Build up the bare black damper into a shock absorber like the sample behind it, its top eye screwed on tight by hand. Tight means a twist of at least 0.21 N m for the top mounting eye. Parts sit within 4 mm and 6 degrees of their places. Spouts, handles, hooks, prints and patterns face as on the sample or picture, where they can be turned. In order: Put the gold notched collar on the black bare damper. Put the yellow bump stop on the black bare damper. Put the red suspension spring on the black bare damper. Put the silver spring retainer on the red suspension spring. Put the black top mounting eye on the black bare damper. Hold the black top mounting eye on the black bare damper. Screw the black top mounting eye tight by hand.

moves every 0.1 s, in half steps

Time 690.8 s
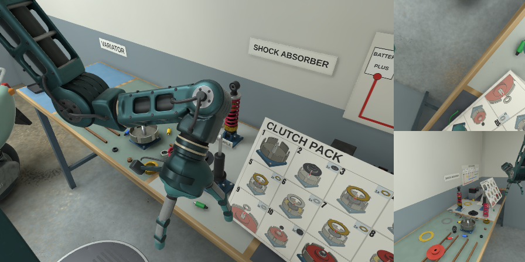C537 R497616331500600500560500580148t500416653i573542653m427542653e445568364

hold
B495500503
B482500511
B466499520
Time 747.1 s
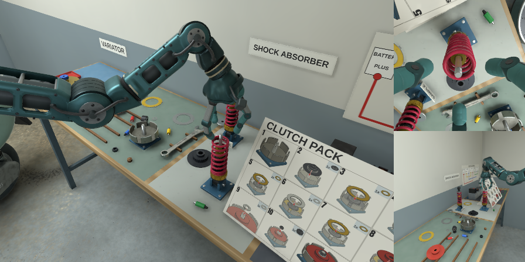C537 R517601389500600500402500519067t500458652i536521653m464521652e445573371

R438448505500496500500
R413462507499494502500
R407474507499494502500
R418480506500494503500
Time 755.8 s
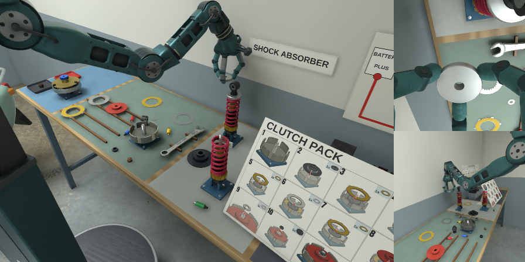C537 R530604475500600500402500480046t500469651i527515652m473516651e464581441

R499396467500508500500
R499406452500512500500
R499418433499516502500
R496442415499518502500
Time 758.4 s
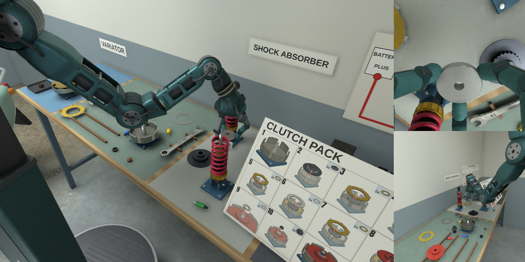C537 R529635423500600500403500525046t500469651i527515652m473516651e453605413

R500478500e500478500
R500462500e500464500
R500450500e502456501
R500444500e504454501
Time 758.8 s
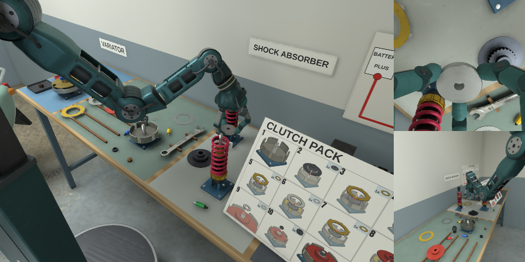C537 R529628423500600500403500525046t500469651i527515652m473516651e453599414

R500450500e502456501
R499458502e500458500
R499460502e498458499
R500458500e500458500
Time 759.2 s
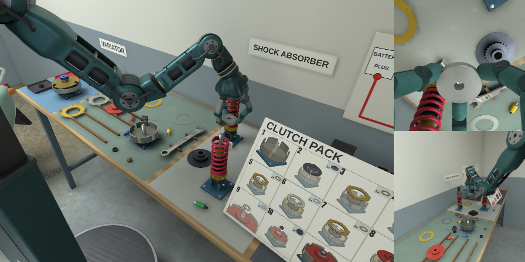C537 R529618423500600500403500525046t500469651i527515652m473516651e454589414

R500458500e500458500
R498456499e500458500
R500458500e498458499
R500462500e498458499
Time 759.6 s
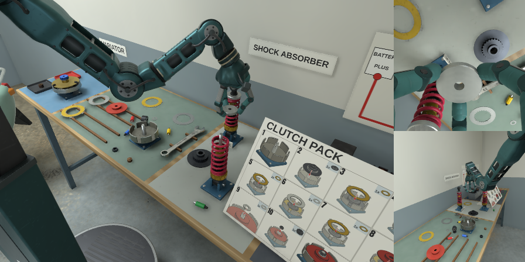C537 R529609423500600500403500525046t500469651i527515652m473516651e454581414

R500470500e496460499
R500482500e496474499
hold
hold
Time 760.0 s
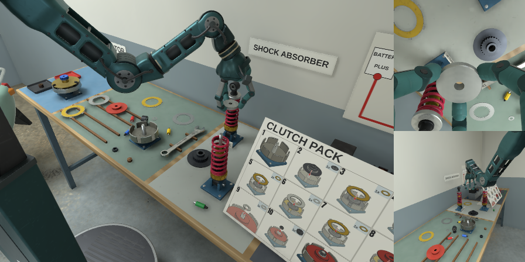C537 R529605423500600500403500525046t500469651i527515652m473516651e453575414

hold
hold
R498496499
R497484497500502500500
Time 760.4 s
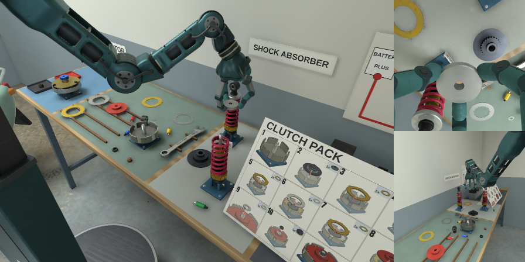C537 R528605423500600500403500525046t500469651i527515652m473516651e453575414

R497474492500504500500
R495466475501510498500
R488466453500516500500
R479480426500522500500
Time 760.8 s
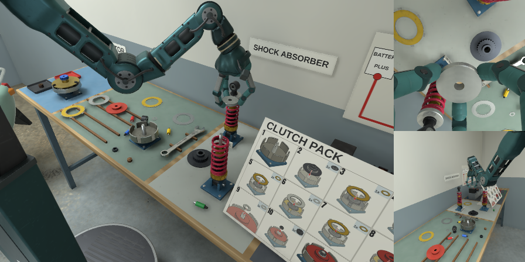C537 R527598416500600500406500533046t500469651i527515652m473516651e454575412

R475494410500528500500
R476502408500528500500
R478504421499524502500
R484504442499518502500
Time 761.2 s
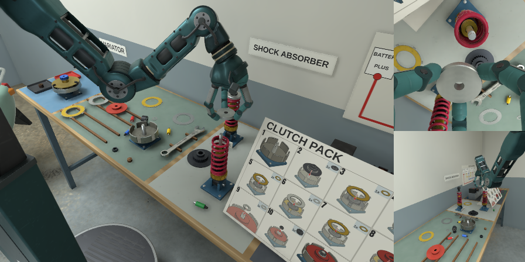C537 R522599398500600500413500550046t500469651i527515652m473516651e452577405

R490502462500512500500
R496500480500506500500
hold
hold
hold
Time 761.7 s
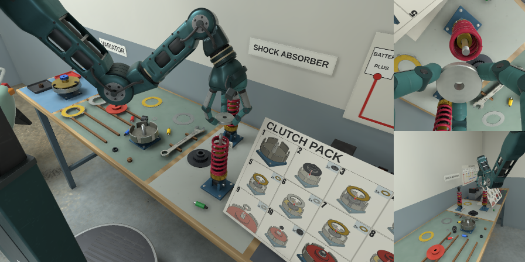C537 R521599395500600500415500553046t500469651i527515652m473516651e451578402

R497504492
R493510481
R489514472
R488516471
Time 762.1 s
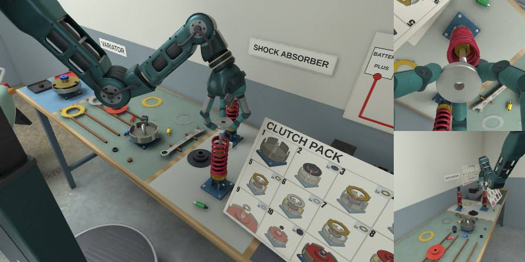C537 R520601391500600500415500553046t500469651i527515652m473516651e450579401

R490518481
R495520490
R498520499497500500500
R498522499
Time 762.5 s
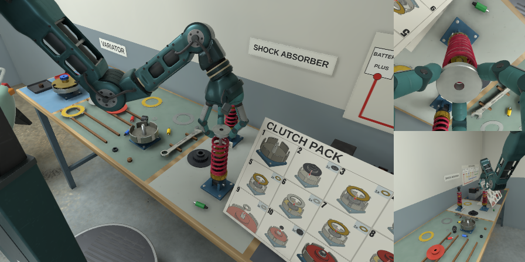C537 R519606389500600499415500553046t500469651i527515652m473516651e447581400

R500522500
R500524500
R500524500
R499522502
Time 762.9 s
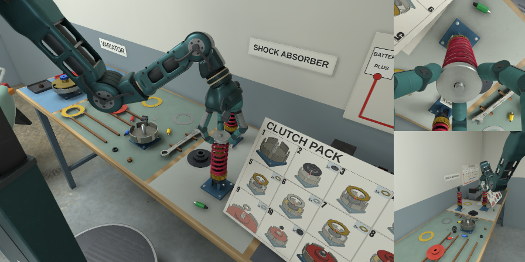C537 R519611388500600499415500553046t500469651i527515652m473516651e445582400

R499514502
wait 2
Rt500518493i476486489m524485489
Rt500514495i482489492m518489492
Rt500505499i494496498m506496498
Rt500499500i501500500m499500500
Rt500499500
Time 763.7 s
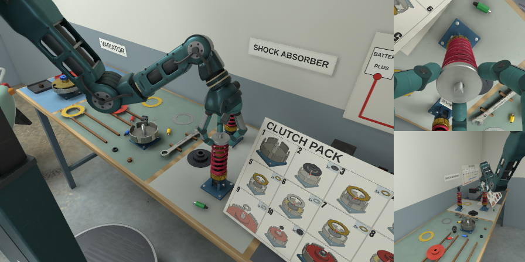C537 R519612389500600499415501553049t500467652i528516652m471516652e444583400

Rt500498500i501501500m499501500
Rt500498500i502501500m499501500
Rt500497500i503502500m497502500
hold
Rt500498500i502501500
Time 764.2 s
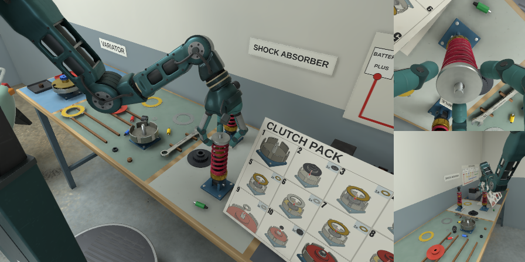C537 R519612389500600499415500553056t500464652i531518652m469518652e444583400

Rt500498500i502501500m498501500
R500498500t500496500i503502500m497502500
R500486500t500496501i504502501m496502501
R500470500t500502501i498499501m502499501
R502446501501500498500i496498500
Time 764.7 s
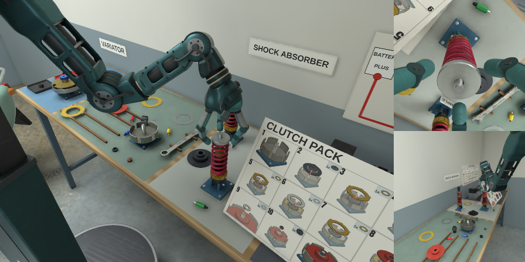C537 R519609389500600499415501553063t500461653i534520653m466520653e445582400

R499430507504502498500t500505500m504497500
R498426527508506497500t500504499i496497499m504498499
R497436553515510495500t500511497i487493496m513492496
R495458580523516488500t500502499i498499499m503498499
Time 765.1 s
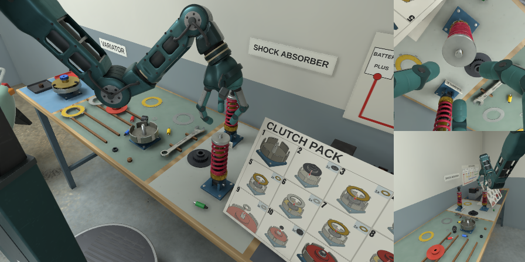C537 R518595394503600505418500557047t500468652i527516651m472516652e450578401

R495478598531522485500t500507498i492495497m509495497
R497494605541528483500t500496502i505503502m495503502
R501498606548534484500
R505494605554542483500
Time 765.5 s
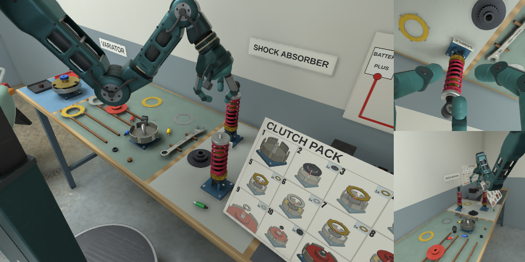C537 R518592416518594530430491570045t500469652i526515651m474515652e447581406

R509486603558548484500
R513478598566554485500t500499500
R515474590569558488500
R516468574570560492500
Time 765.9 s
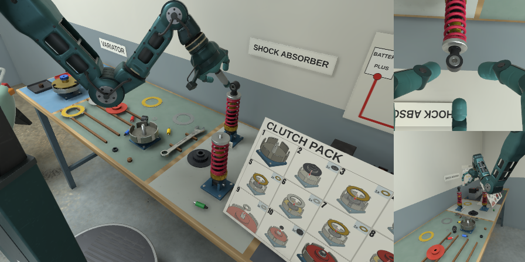C537 R521587437544571555457462582049t500467653i528516652m472516652e440584409

R516464561571560495500
R515466544569560499500
R514470533570562502500
R510476522567560505500
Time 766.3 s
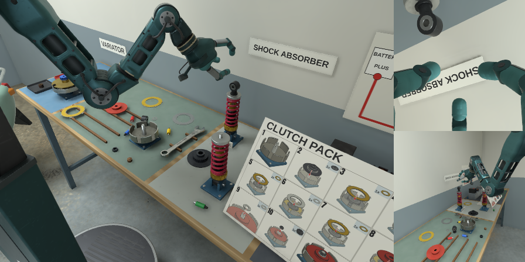C537 R525580448571541558490425565049t500467653i528516652m472516652e435586411

R507480514563556506500
R502486504554550507500
R500492497548544509500
R497498495546544511500
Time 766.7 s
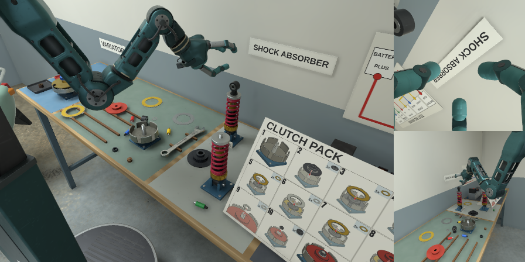C537 R526576449588525541512405530049t500467653i528516652m472516652e431588412

R494504492552548513500
R487514491557554517500
R478522489561558521500
R469532490563560525500
